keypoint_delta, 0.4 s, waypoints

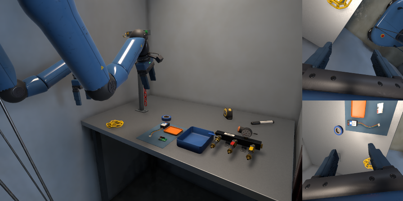R -11 174 880, 19 93 30, -39 36 -85, 71. L -381 276 947, 3 100 2, -19 2 -98, 94. Base. Camera 457, -1 29 96, 100 3 0

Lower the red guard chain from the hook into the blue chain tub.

R438438548545476490493485579 L500500500 B500500500
